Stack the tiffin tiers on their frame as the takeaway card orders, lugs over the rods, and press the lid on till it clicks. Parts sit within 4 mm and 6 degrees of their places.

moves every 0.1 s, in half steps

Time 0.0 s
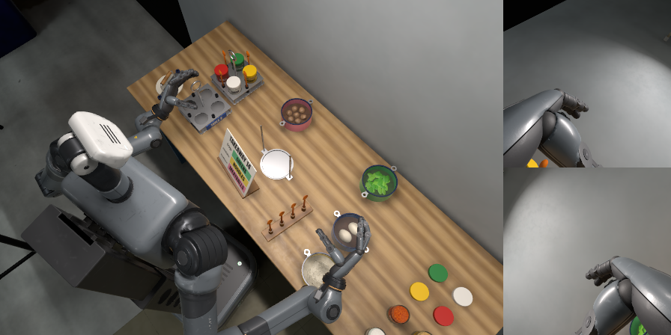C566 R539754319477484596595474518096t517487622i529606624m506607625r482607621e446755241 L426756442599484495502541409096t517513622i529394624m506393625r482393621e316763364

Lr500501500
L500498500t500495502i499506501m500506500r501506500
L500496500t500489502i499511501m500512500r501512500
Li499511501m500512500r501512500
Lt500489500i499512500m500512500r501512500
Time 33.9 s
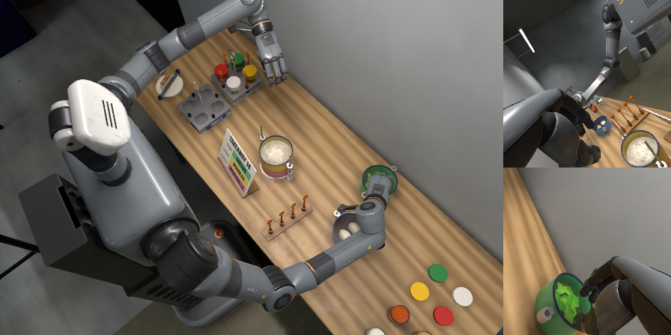C566 R578797362528594520530472591026t517526623i525568625m506568625r486568621e491746279 L493739438512591460468541585026t517474623i525432625m506432624r485431621e403717444

hold
hold
R500500500
R501502498
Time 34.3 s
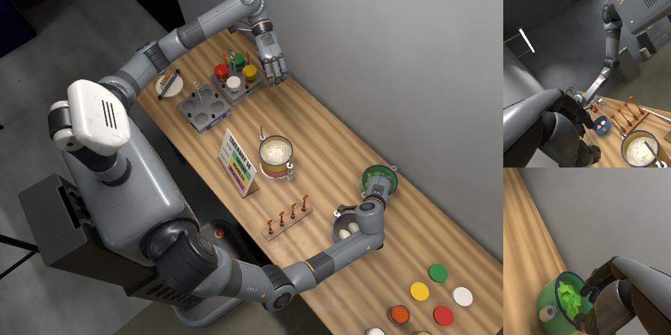C566 R578798363528594519530472591026t517526623i525568625m506568625r486568621e491746279 L493739438512591460468541585026t517474623i525432625m506432624r485431621e403717444

R503510499
R503518499
R500522500
R500526500
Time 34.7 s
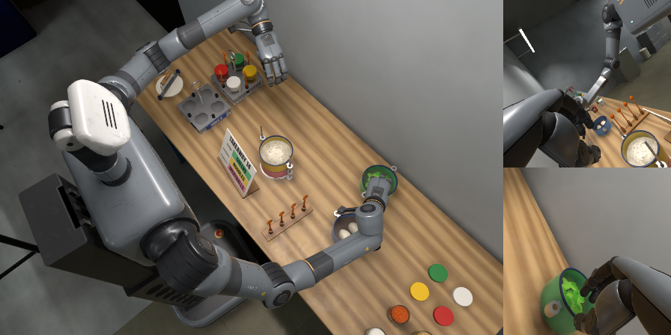C566 R578802362528594519530472591026t517526623i525568625m506568625r486568621e491746281 L493739438512591460468541585026t517474623i525432625m506432624r485431621e403717444

R500526500
R500526500
R500526500
R500524500t500502501i500496500m500497500r500496500
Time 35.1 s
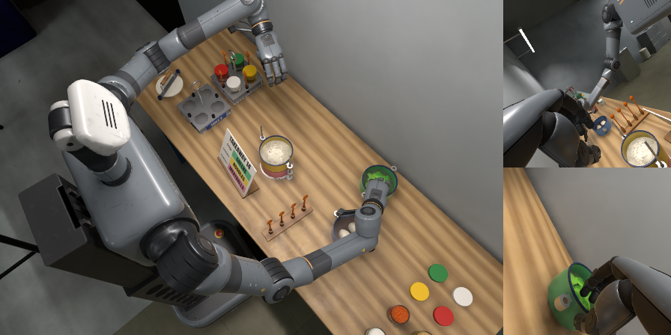C566 R578808362528594519530472591026t517526623i525568625m506568625r486568621e490746284 L493739438512591460468541585026t517474623i525432625m506432624r485431621e403717444

R500520500t500504501i499494500m500495500r501494500
R500518500t500505501i499494500m500495500
R500512500t500506500i499494500m500495500r501494500
Rt500506500i499494500m500495500r501494500
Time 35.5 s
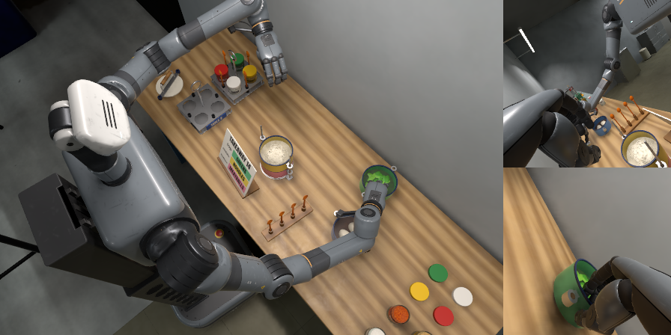C566 R578811362528594519530472591013t517531624i525560625m506562625r486561621e490747286 L493739438512591460468541585026t517474623i525432625m506432624r485431621e403717444

R500502500t500506500i499494500m500495500r501494500
Ri499493500m500494500r501494499
R500504500t500500499i499494499m500494499r500499499
Rm500494500
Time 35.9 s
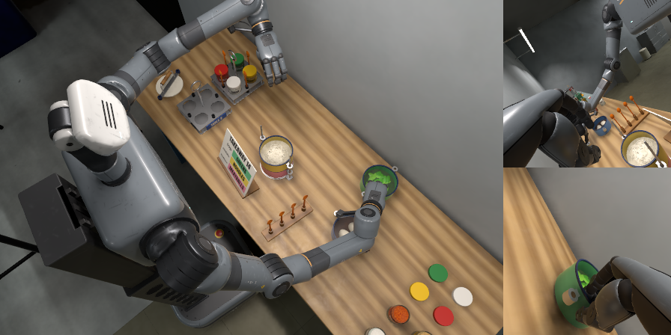C566 R578812363528594519530472591005t517534624i524554626m506556625r487557622e490747287 L493739438512591460468541585026t517474623i525432625m506432624r485431621e403717444

R500504500t500505499m500499500r500498499
R500504500t502516496i499493498m500499499
Rt503526491i499488495m500496497r500497499
Rt504531486i499483492m500494496r500495498
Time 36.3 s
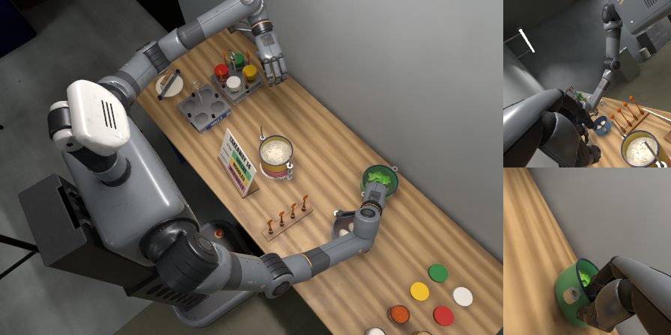C566 R578812362528594519530472591000t516536624i524553625m506553624r486558621e490747287 L493739437512591460468541585026t517474623i525432625m506432624r485431621e403717444

Rt504530487i499482492
hold
hold
hold
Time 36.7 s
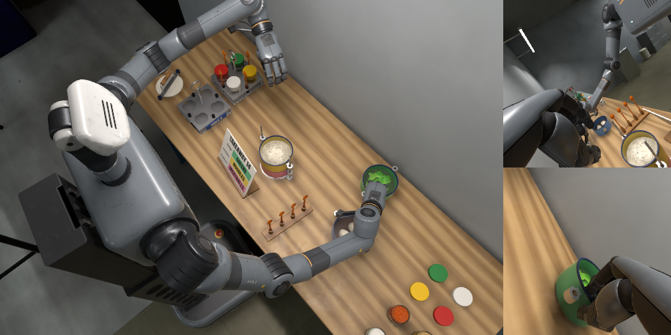C566 R578812363528594519530473591000t516537623i524553625m506553623r486558621e490746287 L493739438512591460468541585026t517474623i525432625m506432624r485431621e403717444

R498484499505498497500
R499464497508496496500
R499436497513492494500
R496416499515486494500
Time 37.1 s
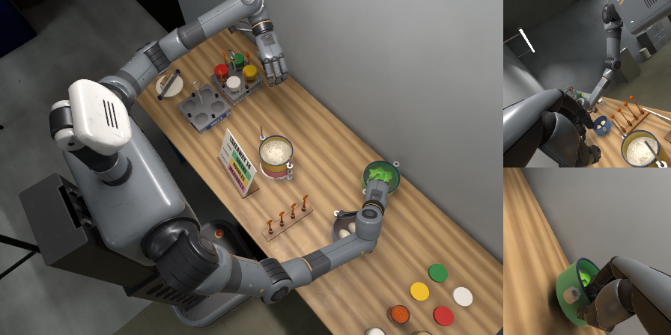C566 R578803363529592526525466591000t516537624i524553625m506553623r486558621e489747284 L493739438511591460468541585026t517474623i525432625m506432624r485431621e403717444

R492404499511476497500
R489398501506468500500
R484402503503464499500e528480484
R479410506502462501500
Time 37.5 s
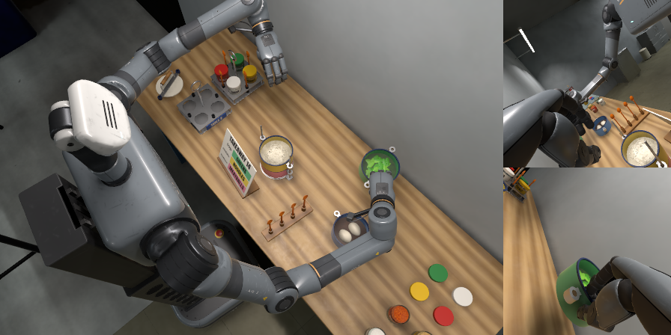C566 R575783363523591535503463593000t516537624i524553625m506553623r486558621e493744278 L493739438511591460468541585026t517474623i525432625m506432624r485431621e403717444

R472416508502462501500
R466420508500462500500
R454428510500462500500
R444438515502462501500
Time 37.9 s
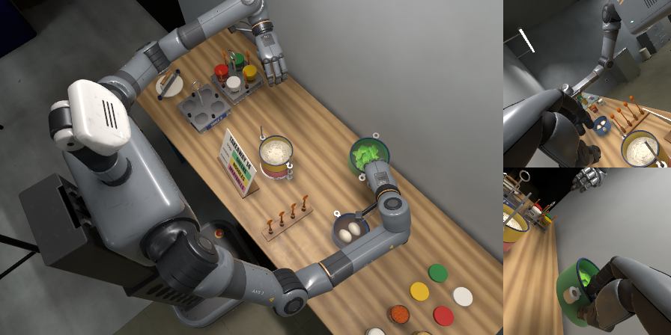C566 R566767365513591540478464590000t516537624i524553625m506553623r486558621e499739276 L493739438511591460468541585026t517474623i525432625m506432624r485431621e403717444

R433450518502462501500
R426462520502462501500
R423468523502462501500
R423470527501462503500
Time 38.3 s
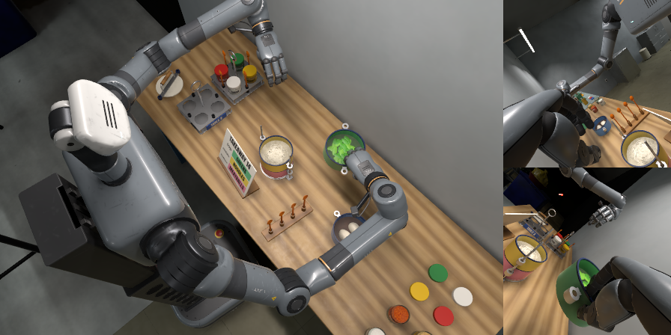C566 R550760370502591542454464581000t516537624i524553625m506553623r486558621e500738276 L493739438511591460468541585026t517474623i525432625m506432624r485431621e403717444

R425468530501462503500e506500527
R426466532502462501500
R429464535502462501500t505528488
R431462536501462503500
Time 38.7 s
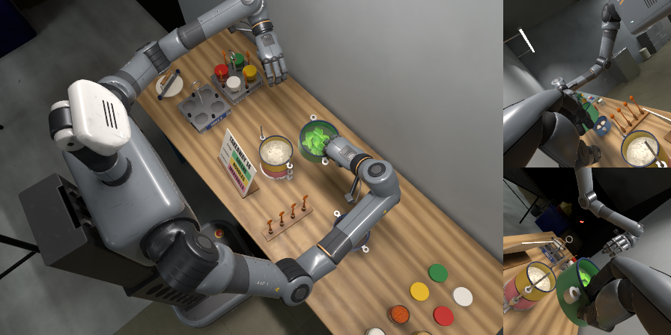C566 R536754376491591541435464567000t516537624i524553625m506553623r486558621e502737282 L493739438511591460468541585026t517474623i525432625m506432624r485431621e403717444

R435460537501462503500
R436462540502462501500
R432466545502462501500
R432476545500464500500
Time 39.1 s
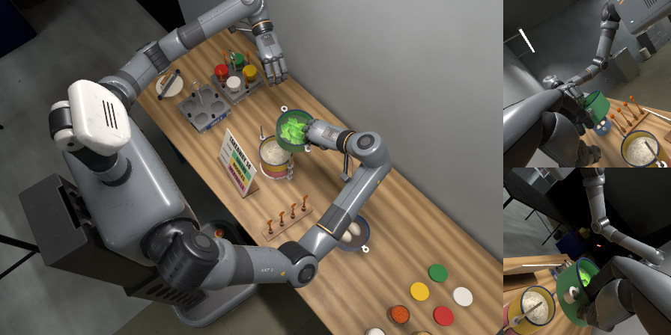C566 R520746386479591537418463543000t516537624i524553625m506553623r486558621e505734292 L493739438511591460468541585026t517474623i525432625m506432624r485431621e403717444

R432502545499468502500
R440530541501472503500
R460550527501482503500e480512534
R479554512502490501500
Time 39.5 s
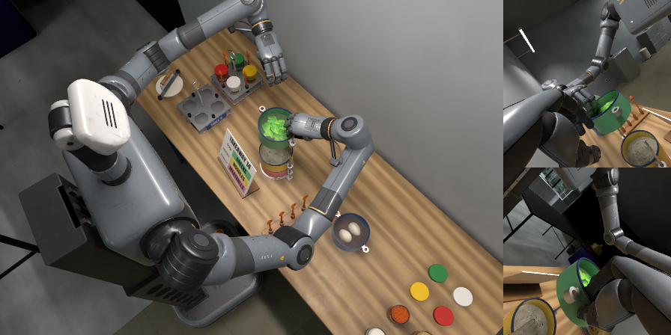C566 R509753393472591532412463528000t516537624i524553625m506553623r486558621e504733302 L493739438512591460468541585026t517474623i525432625m506432624r485431621e403717444

R493546502
R499530497
R501514498
R500504500
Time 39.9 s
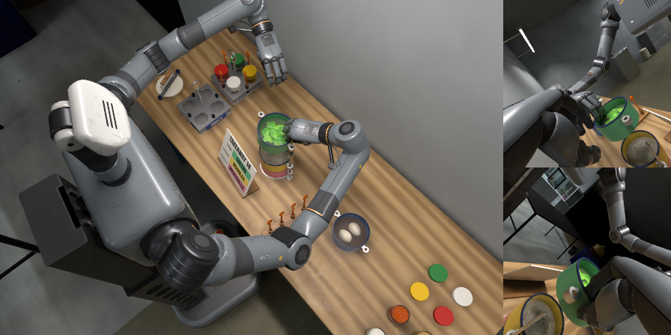C566 R508759393472590532411463527000t516537624i524553625m506553623r486558621e502735302 L493739438511591460468541585026t517474623i525432625m506432624r485431621e403717444

hold
hold
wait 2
R499496497
hold
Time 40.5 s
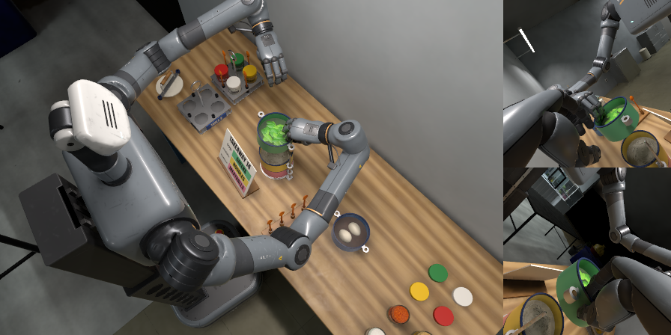C566 R508759393472591532411463527000t516537624i524553625m506553623r486558621e502735302 L493739438511591460468541585026t517474623i525432625m506432624r485431621e403717444

hold
hold
R497514501499498497500
R497532501496498492500
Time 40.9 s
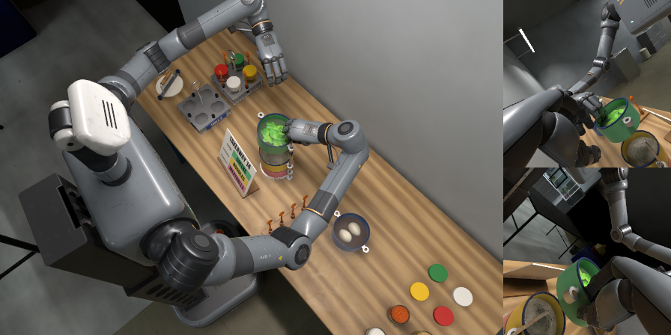C566 R508761394474591531410465527000t516537624i524553625m506553623r486558621e502735302 L493739438512591460468541585026t517474623i525432625m506432624r485431621e403717444

R495540503496498488500
R495536503496498488500
R497528503496500492500t505528488i498481491m500495498
R498522499
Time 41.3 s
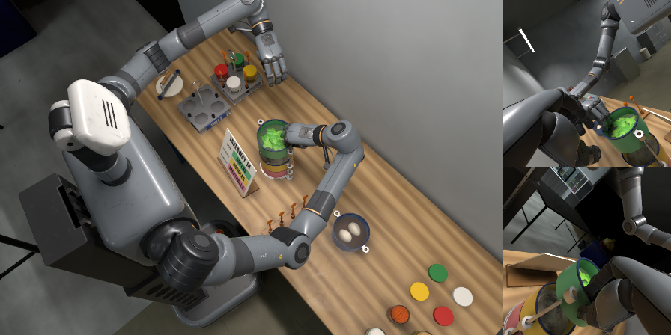C566 R508769394480594528408473527000t516537624i524553625m506553623r486558621e502735302 L493739438512591460468541585026t517474623i525432625m506432624r485431621e403717444

R498516499500500500500
R498512499
R500508500
R501508498
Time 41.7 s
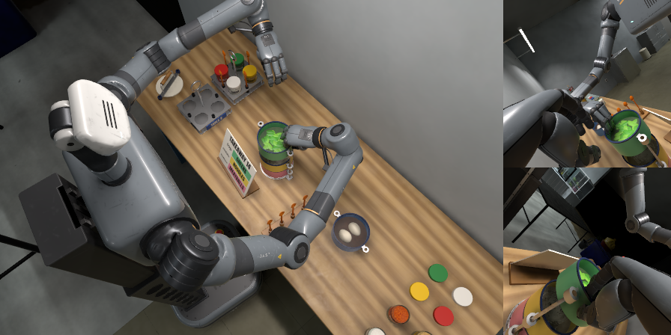C566 R508772394481594528408473527000t517537624i524553625m506553624r486558621e501736303 L493739438512591460468541585026t517474623i525432625m506432624r485431621e403717444

R501510498
R498510499
hold
hold
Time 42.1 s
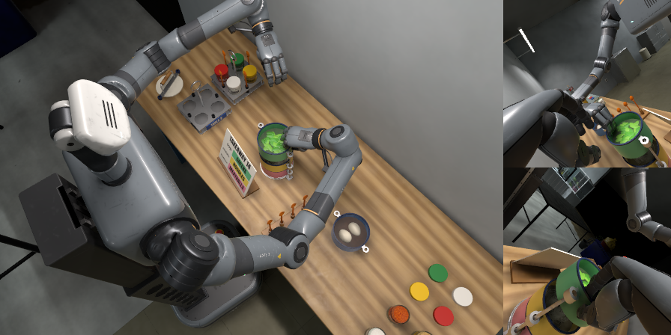C566 R507774394481594527408473527000t517537624i524553625m506553624r486558621e501736303 L493739438512591460468541585026t517474623i525432625m506432624r485431621e403717444

hold
R501510498
R501522498
R499526497
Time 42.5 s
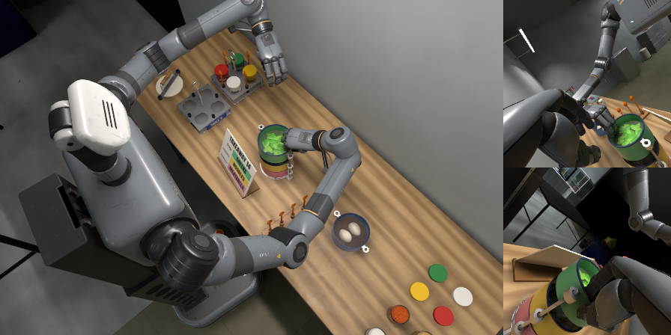C566 R508777394481594527408473527000t517537624i524553625m506553624r486558621e500736303 L493739438512591460468541585026t517474623i525432625m506432624r485431621e403717444

R500524500
R500522500503500499500
R498518499501500498500t504522492i499486494m500496498r500496498
R499512497t501507498i500495498m500499499r500499499
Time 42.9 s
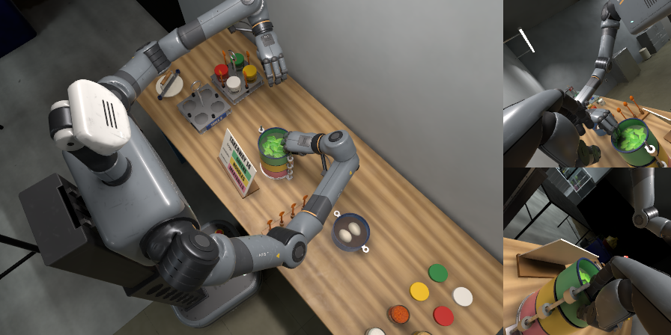C566 R508782394481594528407474527000t517537624i524553625m506553624r486558621e500737303 L493739438512591460468541585026t517474623i525432625m506432624r485431621e403717444

R500506500t500499500i500501500m500501500r500501500
R500502500t500499500i500501500m500502500r500501500
Rt500499500i500502500m500502500r500502500
R501498498t500499500i500502500m500503500r500503500
R501496498t500495499i501509500m500506500r499506500
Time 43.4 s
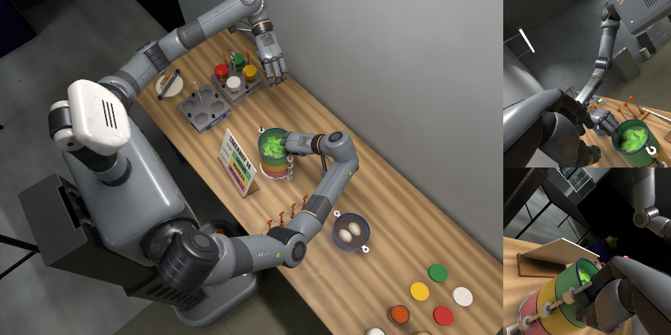C566 R508783394481594528407474527005t516534624i524556625m506555624r486560621e499737303 L493739438512591460468541585026t517474623i525432625m506432624r485431621e403717444

R501494498t500490499i501513499m500511500r499509500
Rt500492500m500511501
R500498500r500503500
R500498500i500502500
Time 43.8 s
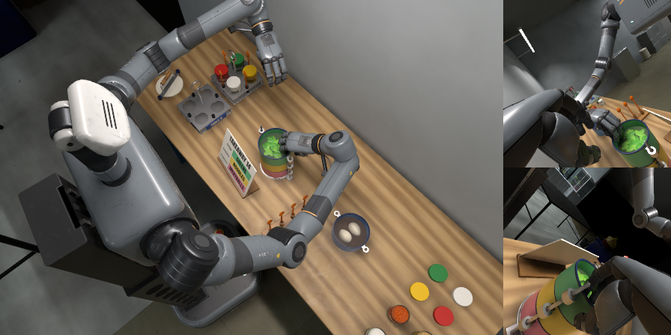C566 R508782394481594528408474527026t516525624i525568624m506567624r485569621e500737303 L493739438512591460468541585026t517474623i525432625m506432624r485431621e403717444

hold
hold
R500484500 L493482502500498500500t500503500i500497500m500497500r500497500
R500464500 L480468508502498501500t500505500i500495500m500495500r500495500
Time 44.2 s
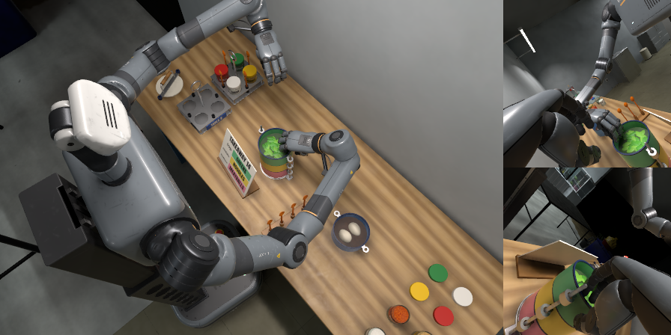C566 R508779394481594528408474527027t516525624i525568624m506568624r486568621e500737303 L492736438512591461467541585028t517475623i526430625m506431624r485430621e403717444

R503440497e506496494 L453470520504496501500
R509426492500502500500 L425486534506494500500
R530426485499506502500 L408504541508490501500
R552434477501510503500 L405520544513486500500
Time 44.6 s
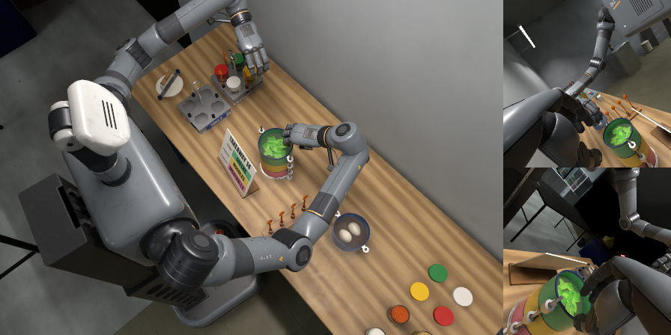C566 R512765392481594528409473530027t516525624i525568624m506568624r486568621e503735301 L476735446514593467462536585035t517479623i526427625m506427624r485427621e389715446

R570452468503518505500 L406530542516482501500
R578472463504524508500 L408536541518480502500
R571484465503524509500 L411536540518480504500e401474482
R558486471504520508500 L410538542520480504500e407474475
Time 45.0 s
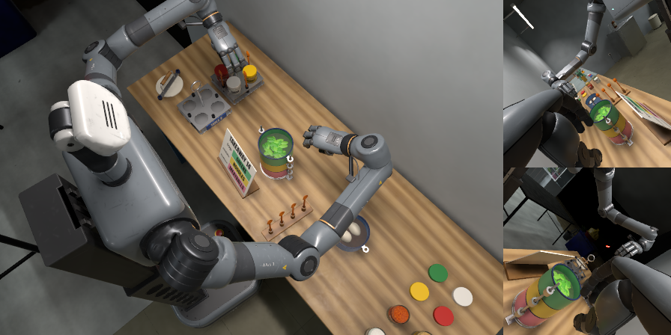C566 R528758385481592534416467543027t516525624i525568624m506568624r486568621e506732296 L456742455516597482449524582036t517479623i526427625m506427624r485427621e366712443

R542494480503512503500 L410538544520480504500e413478469
R527500488 L408538543519480506500e421480465
R512502496 L410536544519480506500e428482463
L410536544517480506500
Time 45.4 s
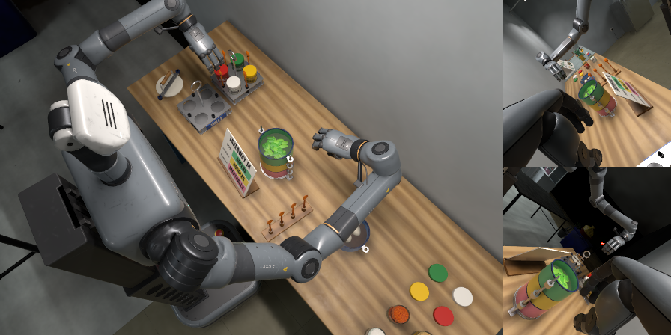C566 R533758382482592535418466546027t516525624i525568624m506568624r486568621e507731294 L437751465515599498436511576036t517479623i526427625m506427624r485427621e348708435

L409534545516480508500
L411532546518480510500
R500500500500502500500 L411534546518480510500
L410534548518480510500e458494461
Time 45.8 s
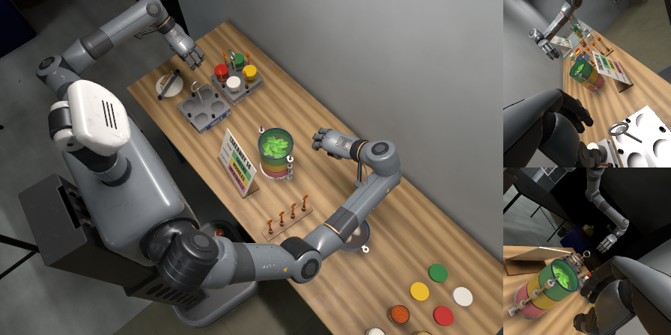C566 R533758382482592535418466546027t516525624i525568624m506568624r486568621e507731294 L417758476508599512425498566036t517479623i526427625m506427624r485427621e337708426

L410532548518480510500e464494463
L412532549518478510500e471496467
L415538547518478510500
L417546546515480511500
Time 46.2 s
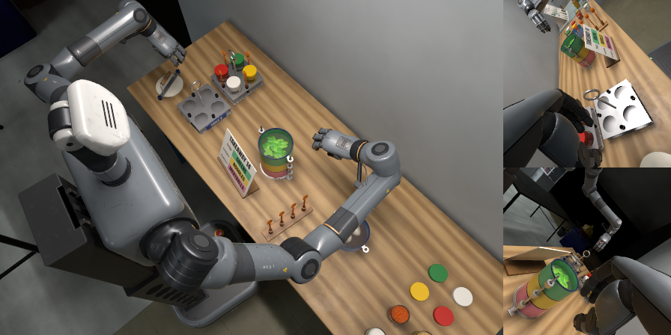C566 R533758382482592535418466547027t516525624i525568624m506568624r486568621e507731294 L398766486498597525416485552036t517479623i526427625m506427624r485427621e331707419

L423556542513482511500
L428566539513484511500
L440578535510488508500
L453586527506492506500
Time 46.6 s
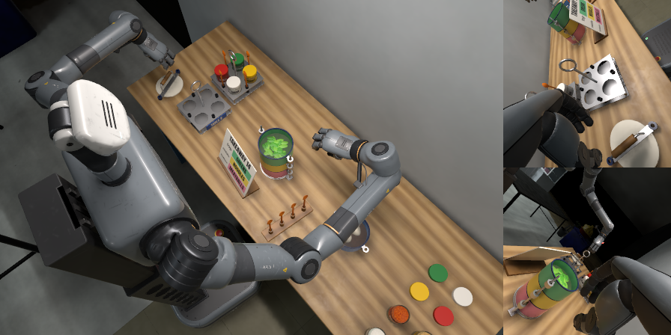C566 R533758382482592536418466546027t516525624i525568624m506568624r486568621e507731294 L383781495489594532413476542036t517479623i526427625m506427624r485427621e330710415

L471584518e515522505
L484574511502498501500
L492554506
L498538499
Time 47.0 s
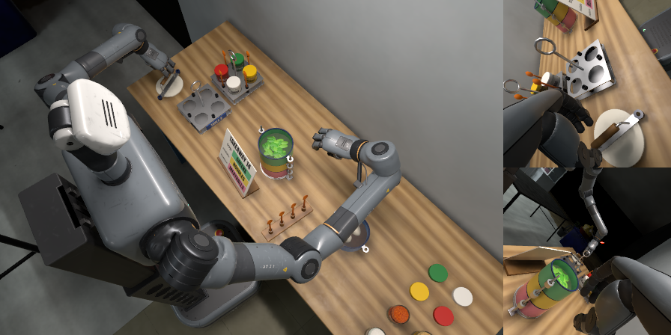C566 R533758383482592535418466547027t516525624i525568624m506568624r486568621e507731294 L380795497488594533412474540036t517479623i526427625m506427624r485427621e333715417

L501518498
hold
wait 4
R502502501
hold
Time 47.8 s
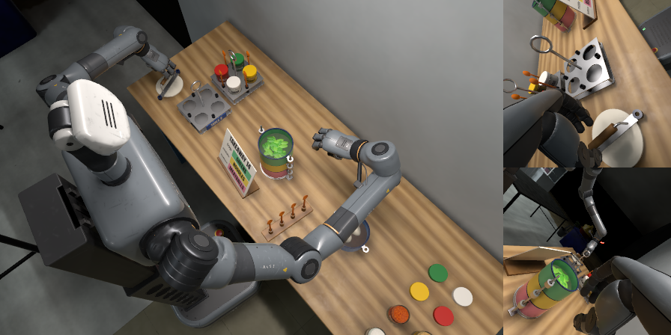C566 R533758383482592535418466547027t516525624i525568624m506568624r486568621e507731294 L380796497488594533412474540036t517479623i526427625m506427624r485427621e334716417

R500500500
hold
hold
L501508498
R500500500 L501518498
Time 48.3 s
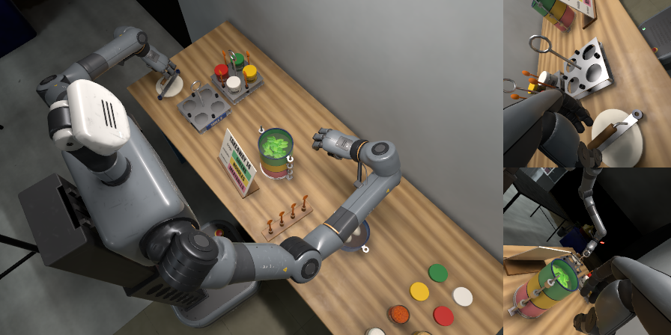C566 R533758383482592535418466546027t516525624i525568624m506568624r486568621e507731294 L380797497488594533412474540036t517479623i526427625m506427624r485427621e334717417

L501524498
L501524498
L498522499
L500522500
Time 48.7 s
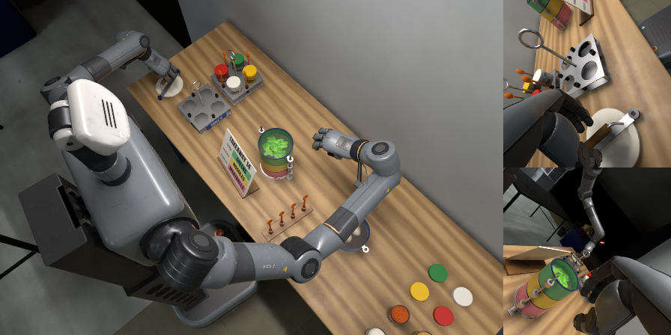C566 R533758383482592535418466547027t516525624i525568624m506568624r486568621e507731294 L379802497488594533412474540036t517479623i526427625m506427624r485427621e335719417

L501522498
L501522498t500497500i500503500m500502500r500503500
L500520500t500495500i500505500m500504500r500505500
L500516500
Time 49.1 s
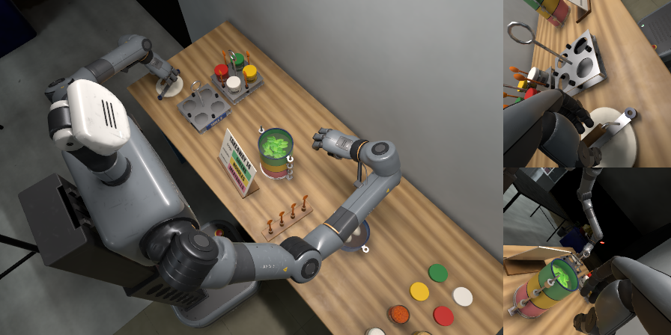C566 R533758383482592535418466547027t516525624i525568624m506568624r486568621e507731294 L380807497488594533412474540030t517476623i526430625m506430624r485430621e337721417

L500510500t500496500i500505500m500504500r500505500
Lt500497500i500505500m500504500r500505500
L500502500t500497500i500505500r500505500
L500502500t500497500i500505500m500504500r500505500
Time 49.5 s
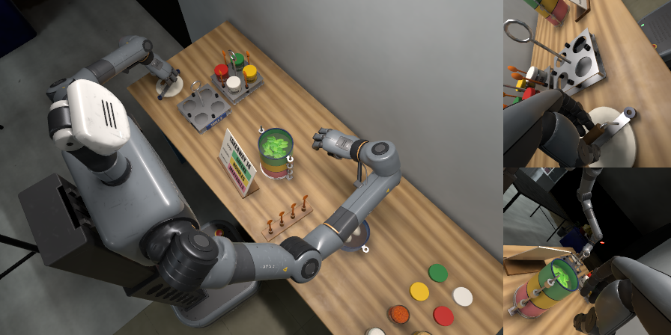C566 R533758383482592535418466547027t516525624i525568624m506568624r486568621e507731294 L380808497488594533412474540022t517473623i525435625m506434624r486435621e338722417

Lt500497500i500505500m500504501r500505500
L500502500t500496500i500505500m500504501r500505500
Lt500496500i500505500m500504500r500505500
Lt500496500i500501500m500506500r500505500
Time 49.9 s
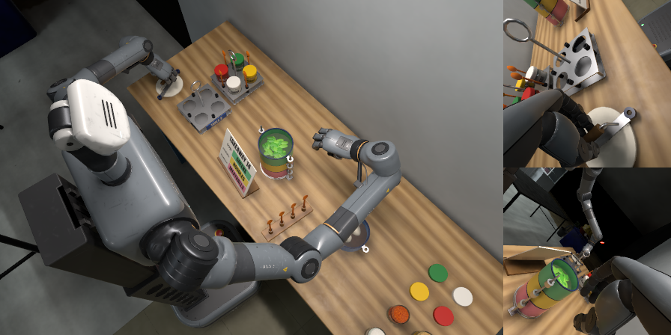C566 R533758383482592535418466547027t516525624i525568624m506568624r486568621e507731294 L380808497488594533412474540014t517469624i525440625m506438625r486441621e338722417

L498502499t500501500m500506500r500500499
Lt500498499i500502499m500500499r500501500
Lt501487496i499508497m500502498r500502499
Lt502476492i499514495m500504497
